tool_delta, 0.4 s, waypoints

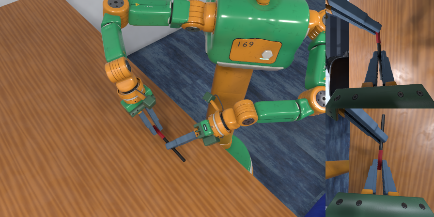R -3 795 566, 41 91 -13, -76 26 -59, 10. L 42 808 517, -80 60 -6, 50 72 49, 7. Camera 894, 2 78 63, 100 -2 0

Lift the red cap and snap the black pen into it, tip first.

R500500500500500500490 L514500506500501500493
